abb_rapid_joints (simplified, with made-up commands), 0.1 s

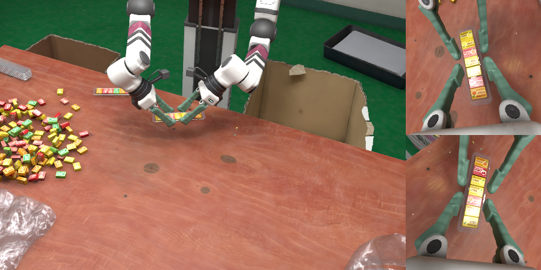R joints 44 -3 44 41 -90 82, 480 -27 92, -21 60 -77, 94 34 1, 42. L joints 17 1 70 -139 71 -74, 463 18 97, 23 -63 -75, -94 -34 0, 42. Torso joints 840. Camera 1627 251 1029, -75 -11 -65, -19 98 6
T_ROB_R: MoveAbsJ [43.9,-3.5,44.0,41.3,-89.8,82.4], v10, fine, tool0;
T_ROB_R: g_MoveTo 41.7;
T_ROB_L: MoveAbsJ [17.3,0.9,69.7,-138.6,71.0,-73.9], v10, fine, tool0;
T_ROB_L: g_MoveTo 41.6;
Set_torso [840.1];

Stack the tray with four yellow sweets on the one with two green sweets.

T_ROB_R: MoveAbsJ [44.2,-3.4,43.6,41.4,-90.0,82.3], v20, fine, tool0;
T_ROB_R: g_MoveTo 28.4;
T_ROB_L: MoveAbsJ [17.2,0.9,69.9,-138.7,70.9,-73.9], v10, fine, tool0;
T_ROB_L: g_MoveTo 62.7;
